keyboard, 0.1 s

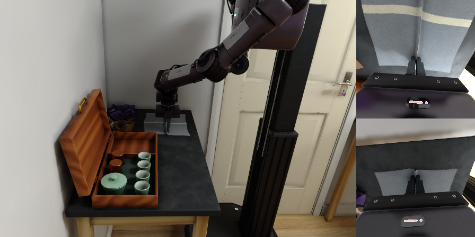R -30 587 1348, 0 100 1, 100 0 9, 3. L -19 587 1154, 0 100 0, 100 0 9, 3. Base. Camera 600, 3 41 91, 100 -6 0

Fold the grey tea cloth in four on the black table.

R> f1 w1 z3 L> z3
